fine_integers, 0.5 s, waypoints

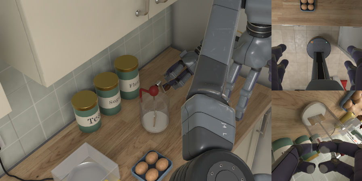R 844 -118 151, 37 74 -56, -57 66 49, 0, tips 0 -1 176, 22 13 130, -22 13 130, -22 -13 130. L 432 63 472, 0 0 -100, 0 -100 0, 151, tips 22 88 176, 22 -88 176, -22 -88 176, -22 88 176. Camera 169 735 1093, 53 -53 -66, -75 -66 -7
84364,-11792,15057,-5398,22775,9505,0,35,-85,17595,2211,1317,12998,-2211,1327,12991,-2211,-1343,12979,43157,6317,47207,31409,8,-24,15130,2211,8759,17590,2211,-8759,17590,-2211,-8760,17589,-2211,8766,17586

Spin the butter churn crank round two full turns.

79480,-12502,21023,-5398,22752,9532,0,26,91,17633,2211,1397,13000,-2211,1340,12983,-2211,-1356,13044,43123,6275,47182,31406,6,0,15130,2211,8759,17590,2211,-8759,17590,-2211,-8760,17589,-2211,8766,17586
